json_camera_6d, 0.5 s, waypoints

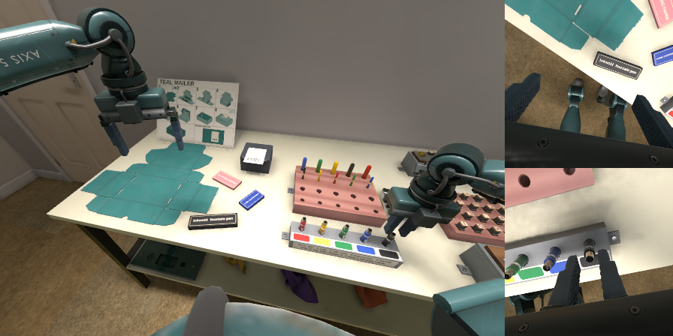R 356 153 463, 0 77 64, 98 14 -16, 23. L -226 -48 423, 0 77 64, 98 -12 14, 110. Base. Camera 514, 0 -77 -64
{"right": {"position": [0.356, 0.153, 0.463], "rotation": [0.215, -0.624, 0.751, 0.977, 0.138, -0.165], "gripper": 0.023}, "left": {"position": [-0.226, -0.048, 0.423], "rotation": [-0.188, -0.627, 0.756, 0.982, -0.120, 0.144], "gripper": 0.110}, "base": [0.000, 0.000, 0.000]}

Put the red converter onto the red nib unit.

{"right": {"position": [0.303, 0.021, 0.589], "rotation": [0.207, -0.627, 0.751, 0.978, 0.133, -0.159], "gripper": 0.023}, "left": {"position": [-0.226, -0.048, 0.424], "rotation": [-0.188, -0.627, 0.756, 0.982, -0.120, 0.145], "gripper": 0.110}, "base": [0.000, 0.000, 0.000]}
